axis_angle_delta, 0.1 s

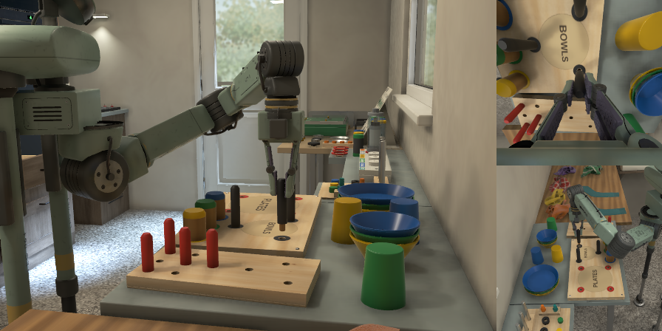R 613 -107 128, 0 0 -100, 96 -26 0, 18. Base. Camera 501 -1107 351, 5 98 -18, 100 -5 -1

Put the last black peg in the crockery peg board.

position: -0.1 -0.2 -1.5; gripper: 0.9
